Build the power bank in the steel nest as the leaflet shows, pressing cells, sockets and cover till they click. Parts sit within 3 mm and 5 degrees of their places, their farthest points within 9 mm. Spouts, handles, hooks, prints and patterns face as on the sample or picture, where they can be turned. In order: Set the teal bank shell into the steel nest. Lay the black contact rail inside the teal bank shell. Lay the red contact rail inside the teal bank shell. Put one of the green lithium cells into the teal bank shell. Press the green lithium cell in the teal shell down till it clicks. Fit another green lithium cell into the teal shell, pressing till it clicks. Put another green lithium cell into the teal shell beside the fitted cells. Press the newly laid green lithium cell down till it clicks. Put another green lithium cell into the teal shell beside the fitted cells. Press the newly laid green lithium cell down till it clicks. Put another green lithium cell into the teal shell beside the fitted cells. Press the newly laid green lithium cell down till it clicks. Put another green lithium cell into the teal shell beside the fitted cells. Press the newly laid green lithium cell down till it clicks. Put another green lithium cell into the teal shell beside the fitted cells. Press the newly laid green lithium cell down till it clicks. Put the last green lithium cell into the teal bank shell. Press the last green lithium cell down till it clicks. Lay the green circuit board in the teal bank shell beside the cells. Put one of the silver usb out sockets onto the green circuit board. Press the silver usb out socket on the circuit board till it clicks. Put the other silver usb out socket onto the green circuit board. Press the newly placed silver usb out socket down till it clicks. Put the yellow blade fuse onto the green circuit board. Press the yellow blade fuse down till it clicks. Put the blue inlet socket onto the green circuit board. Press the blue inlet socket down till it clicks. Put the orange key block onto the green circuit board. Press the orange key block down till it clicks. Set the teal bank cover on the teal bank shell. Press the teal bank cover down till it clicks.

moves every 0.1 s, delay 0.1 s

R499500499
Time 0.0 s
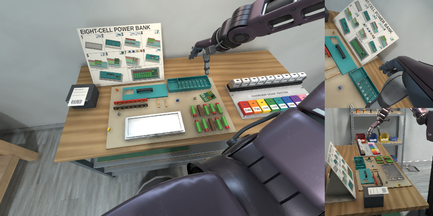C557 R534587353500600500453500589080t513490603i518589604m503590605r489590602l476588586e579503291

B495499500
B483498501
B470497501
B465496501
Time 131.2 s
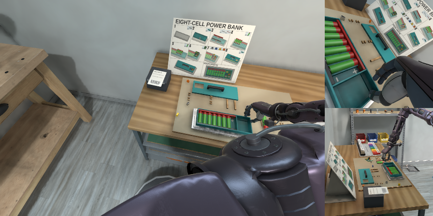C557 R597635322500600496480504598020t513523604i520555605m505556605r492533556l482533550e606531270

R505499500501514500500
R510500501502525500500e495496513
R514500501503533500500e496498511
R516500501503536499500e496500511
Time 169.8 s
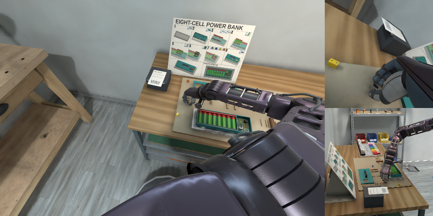C557 R534648352500600500436500577014t513526605i520553605m505552605r492533555l482532550e595580292

Rt500505500i500494500m500495500
Rt500500499m500495500
Rt500504498i500498499m500499499
Rt501510497i499498498m500498498r500501499l500501499
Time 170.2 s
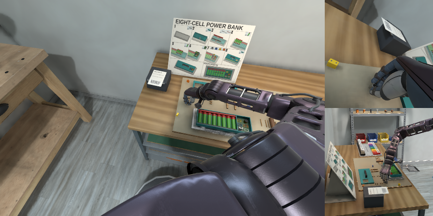C557 R534648352499600500436500577005t513529605i520547606m505547606r492533555l482532550e594580292

Rt501514495i499497498m500497497r500500497l501500498
Rt501512496
Ri499494498m500495498r500500498l501500498
Rr500500498l500500498
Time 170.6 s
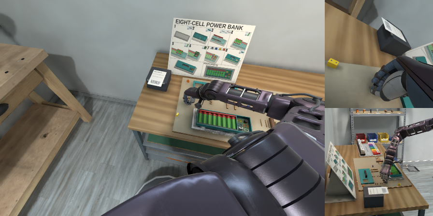C557 R534648352500600500436500577004t513532604i520548605m505548605r492534553l483533548e594580292

Rr500500498l500500498
R500495499
R500487499t501510497m499494497r500500498l500500498
R504476499500502499500
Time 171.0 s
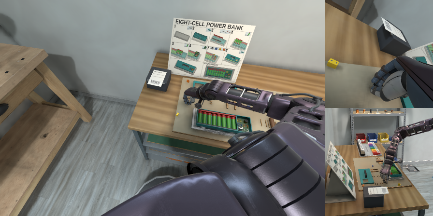C557 R534647352500600500436500577004t513532604i520548605m506548605r492533551l482533546e595579292

R513467499499505499500
R526469498499509498500m500495498r500501498l500501499
R540480498499513497500
R548491497498515497500
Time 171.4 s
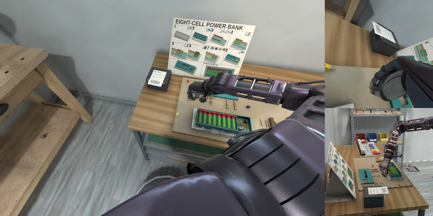C557 R539637352501600499442501581004t513531604i520548605m505548605r492534549l482533544e599565293

R551497495497517497500
R553498491497519497500r499501499l500501499
R553499486497520497500
R550500479497519497500
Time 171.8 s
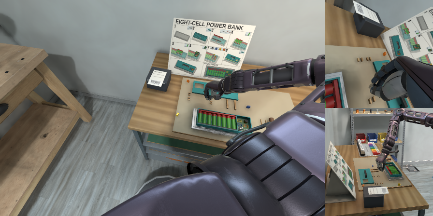C557 R562634349505600495464506593004t513531604i520548605m505548605r492535548l482534543e598539293

R545500472497519497500
R540500464497519497500
R535500459496518497500
R531501455496517497500
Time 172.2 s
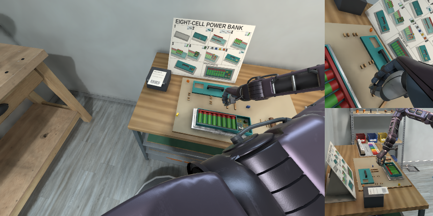C557 R578634340506599491487510599004t513531604i520548605m505548605r491535547l482535543e600534288

R528501453496517498500
R526501454496516498500
R525501456496515498500
R518505466497512499500
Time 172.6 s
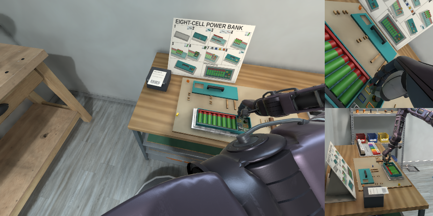C557 R590635322506599485510515598004t513531604i520548605m505548605r491535547l482535543e603529278

R510510480498507499500
R504511492
R501507498
hold
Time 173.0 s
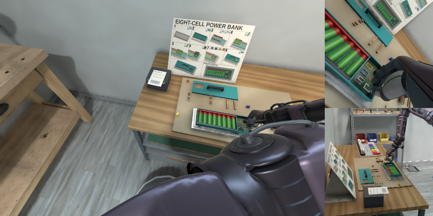C557 R596638313505598482521517596004t513531604i520548605m505548605r491535547l482535543e604529275

R498500500500500500500
hold
hold
R498502500501501499500
R498504500502501498500
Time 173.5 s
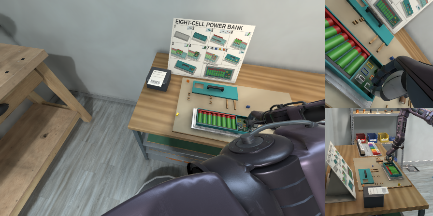C557 R596638312505598482521517596004t513531604i520548605m505548605r491535547l482535543e604530275

R498505499502501498500
R498504499502501498500
R498504500
R499503500
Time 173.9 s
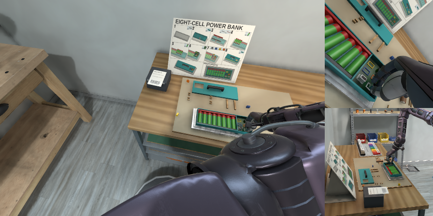C557 R595640312507598484523514596004t513531604i520548605m505548605r491535547l482535543e605532275

R500502500t502510497r500501500
R499501500
R498500501
R498500502
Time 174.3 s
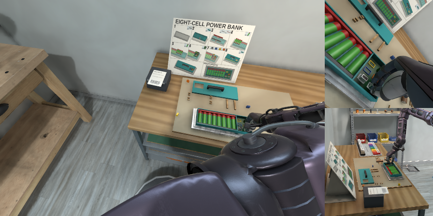C557 R595641312508598484523513596004t513531604i520548605m505548605r491536547l482535543e605534275

R498500502
R498500501501500500500
R499500500504500501500
R499500498508500502500
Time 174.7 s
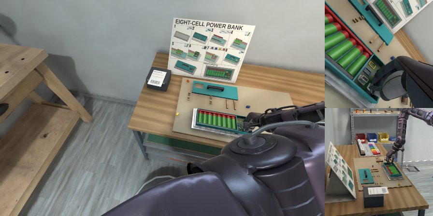C557 R595641313508599485523513596004t513531605i520548605m505548605r491536547l482535543e605534275

R500500498508500503500
R500500498505500504500
R500500499502500504500
R500500499501500504500
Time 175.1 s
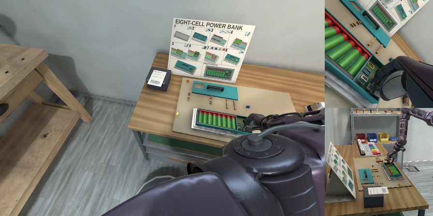C557 R595642313504600494523505597004t513531605i520547605m505547605r491536547l482535543e607536271

hold
hold
R499500500
hold
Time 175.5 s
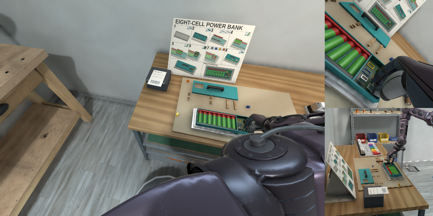C557 R595642312500600495523505597004t513531605i520547605m505547605r491536547l482535543e607536270

hold
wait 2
R498499501
hold
hold
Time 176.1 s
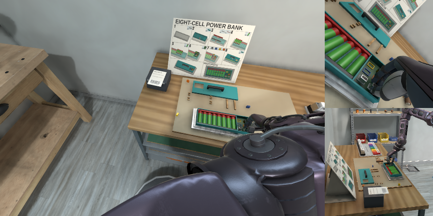C557 R595642312500600495523505597004t513531605i520547605m505547605r491536547l482535543e607536270

R499500500
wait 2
Rt501505498i499497499m500498499
Rt499500500i500499500m500499500
Rt500498500i500502500m500502500
Rt500497500i500504500m500504500
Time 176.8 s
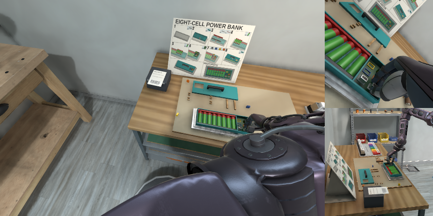C557 R595642312500600495523505597005t513530605i520548605m505548605r491536547l482535543e607536270

hold
Rt500498500
Rr500500501l500500501
hold
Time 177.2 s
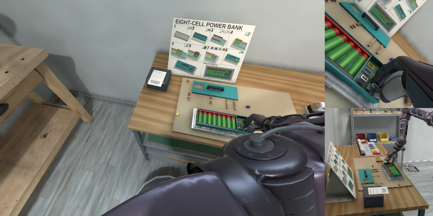C557 R595642312500600495523505597011t513528605i520552605m505552605r491536548l482535543e607536270

R499498500t500498500
R499494500r500499501
R499491500t500498500
R499491500
R498493500t500501500r500499503l500500501
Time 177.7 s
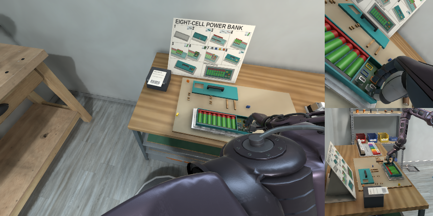C557 R595639312500600495523505597013t513526605i520552605m505552605r491535549l481535544e607534269

Rt500501500r500499504l501498503
Rr500500503l501499503
Rr500500502
Rr500500502l500500501
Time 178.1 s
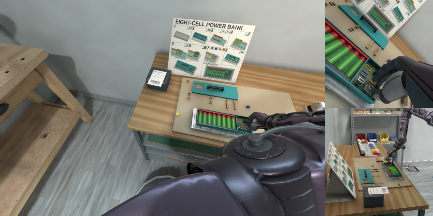C557 R595638312500600495523505597012t513527605i520552605m505552605r492534553l482534547e607533268

Rt500496500i500504500m500504500r500499502l500500501
R498500495502500500500r500500502l500500501
R497500491503500500500i500503500l500500501
R496502489504499500500r500500501l500500501
R496504490503499500500l500500501
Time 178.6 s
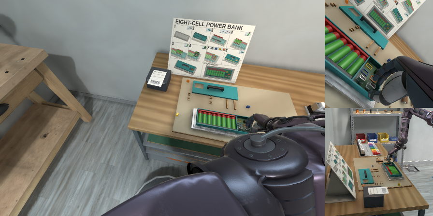C557 R595638310500600497523503597019t513523605i520555605m505555605r492534555l482533548e607533266

R497507494502500500500
R499510498
R500512500500500500500l501500501
R500514500
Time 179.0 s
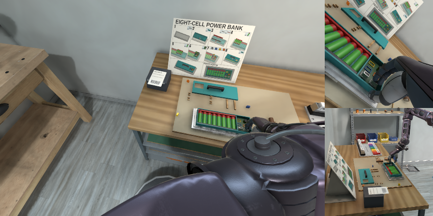C557 R595640309500600501522499597018t513523605i520554605m505554604r492534555l482533549e609536264

R501515499
R502515498i500504502m500504502l500499500
R502515498m500505503
Ri501506503
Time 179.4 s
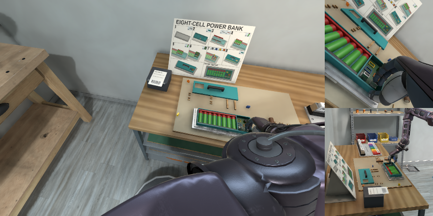C557 R596641310500600503522497598016t513523605i520552603m505552603r492534555l482533550e610538265

Rm500506504
Ri501507503m501507504
Ri501508504m501508505
R501510498t500504499i500505502m500503502
R501502498t501513496i499499500m500498500r500500499l500501499
R494494502497496501500t502523492i499493498m499492497r500500497l501500498
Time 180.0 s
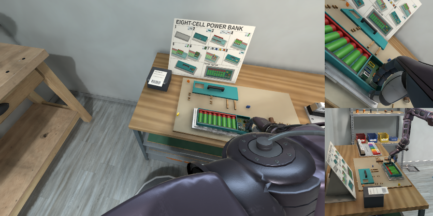C557 R596640310500600503522497597017t513523604i520553605m505553604r492534555l482532550e610537265

R480485507498490500500t502522491i499491497m499489496l501500498
R463481512499484500500t501513495m500493497l501500498
R451488515499480499500t498484506i501505502m501507503r500500502l500500502
R447496518499477500500r500500502
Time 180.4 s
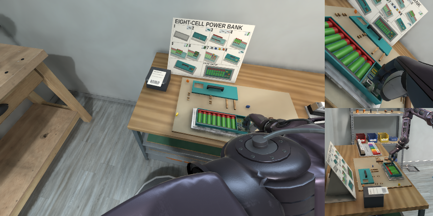C557 R588636311500600501510500599000t514543598i519549603m504545602r492533553l483533548e607533265

R447500520500476500500
R447500520500476501500r500500501
R446500519500476500500
R446500519500477500500
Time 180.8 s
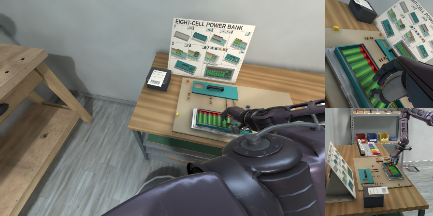C557 R567635318500600500478500598014t512526605i520553605m505553605r492533555l482533550e606536275

R446500519500476500500
R447499519500476501500
R447499519501476501500
R447500519501476500500
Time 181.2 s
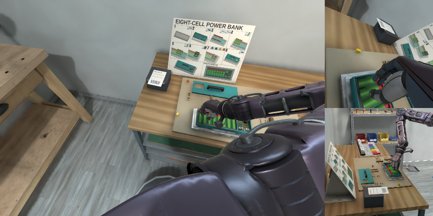C557 R546635325500600499448501585015t512525605i520553605m505553605r492533555l482533550e603544287

R447500519501476500500
R451504518500478500500
R458511515500481500500
R471517510500487500500
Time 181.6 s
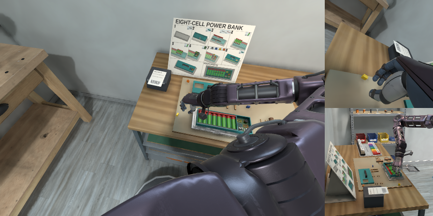C557 R526636333500600500424500565015t512525605i520553605m505553605r492533555l482533550e598559295

R486519504501493500500
R495515501
hold
R500502499
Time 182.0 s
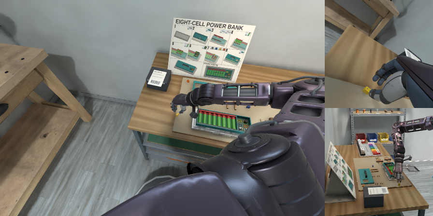C557 R519642335500600500417500555015t512525605i520553605m505553605r492533555l482533550e593570299

hold
hold
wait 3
R500500498
hold
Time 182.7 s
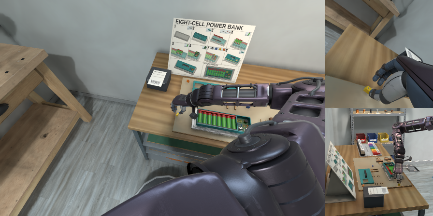C557 R519643335500600500417500555015t512525605i520553605m505553605r492533555l482533550e593570299

hold
hold
R499505500
R499510499
R499512499
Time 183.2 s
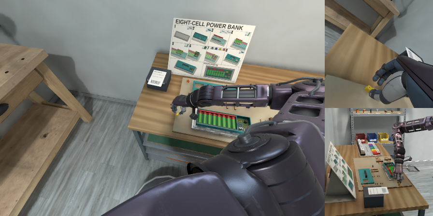C557 R519644335500600500417500555015t512525605i520553605m505553605r492533555l482533550e593570299

R499511500
R499507500
hold
hold
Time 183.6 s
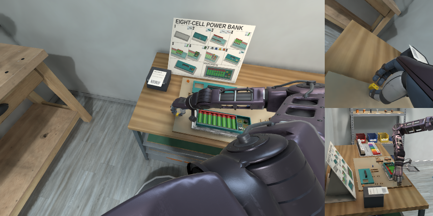C557 R519648335500600500417500555015t512525605i520553605m505553605r492533555l482533550e592573299

hold
Rt500506500i500495500m500496500
hold
Rt500506500i500495500m500495500
Rt500506500i500495500m500495500
Rt500501500i500495500m500495500
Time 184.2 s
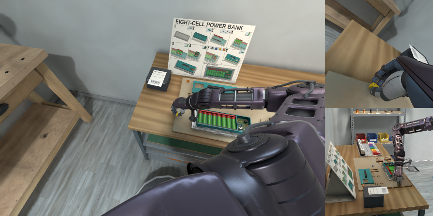C557 R519648335500600500417500555006t512530605i520549605m505550605r492533555l482533550e592573299

Rt501505498i499498499m500499499
Rt501510496i499497498m499498498r500501498l500500498
Rt502514495m499497498r500500497
Rt501512496i499496498l501500498
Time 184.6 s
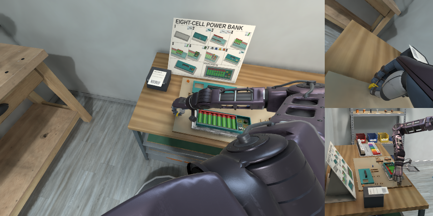C557 R519648335500600500417500555005t512531605i520548605m505549605r492534555l482533550e592573299

R499499499i499494498m500495498r500500498l501500498
Rr500500498
Rr500500498l500500498
R499495500500501500500
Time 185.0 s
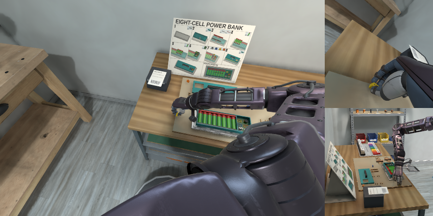C557 R519648335500600500417500555004t512532604i520548605m505549605r492534552l483533547e592573299

R499487500r500500498l500500498
R505476499500503500500
R515467496500507501500
R530469494500514502500r500501498l500501499
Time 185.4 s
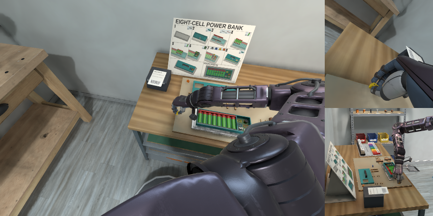C557 R520643335500600500418500557004t512532604i521548605m505549605r492533550l482533545e594570298

R543481492501520503500
R552493490501525504500
R555499489501526505500
R555499489502527505500
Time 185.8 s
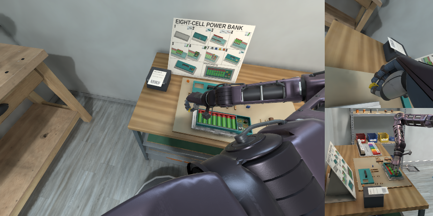C557 R535635333497600502434496575004t512532604i521548605m505549605r492534548l482534544e600551292

R555499490502527504500m500494497r499501499l500501499
R555500490503527504500
R555500490503527503500e510489470
R555500489503527503500e508492472
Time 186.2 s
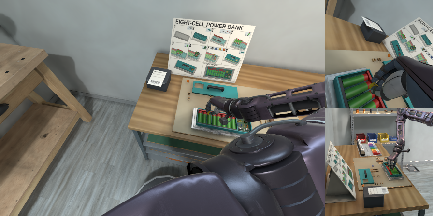C557 R557634329492599507466491594003t512532604i521548605m506549605r491535547l482535543e604540282

R555500489503527503500e507493473
R554501490503526502500e505495478
R551501491503525501500e504498481
R540505493503520500500e503501490
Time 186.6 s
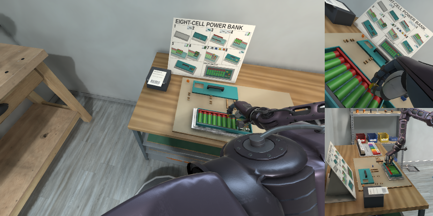C557 R579634325491599515502485599003t512532604i521548605m506549605r491535547l482535543e607537272

R523510495502512500500e501506501
R509512498501505500500e500508507
Re500506504
hold
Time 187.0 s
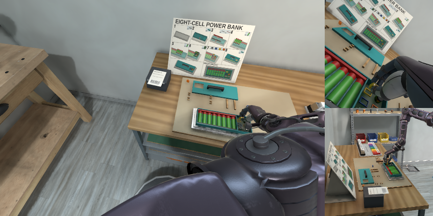C557 R591638323494598519521483596003t512532604i521548605m506549605r491535547l482535543e608539270

hold
hold
hold
Rt502510497r500501500
